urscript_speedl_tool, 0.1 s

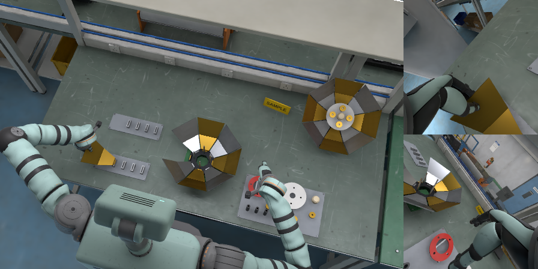R 199 1516 500, 0 100 0, 1 0 100, 81, tips 13 -10 103, 17 85 106, 3 88 105. L -488 1615 663, 28 96 -7, 92 -29 -25, 0, tips 13 -32 104, 20 -45 106, 6 -45 105. Base. Camera 1718, -1 91 41, 100 1 0

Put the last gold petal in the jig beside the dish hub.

speedl(in_tool([0.000, 0.000, 0.000, 0.00, 0.00, 0.00]), a=5) # right
rq_move(0) # right
set_thumb([0.000, 0.000, 0.000]) # right
set_index([0.000, 0.000, 0.000]) # right
set_middle([0.000, 0.000, 0.000]) # right
speedl(in_tool([-0.001, 0.004, 0.001, -0.21, -0.05, -0.02]), a=5) # left
rq_move(255) # left
set_thumb([0.000, 0.000, 0.000]) # left
set_index([0.000, 0.000, 0.000]) # left
set_middle([0.000, 0.000, 0.000]) # left
set_base([0.000, 0.000, 0.00])
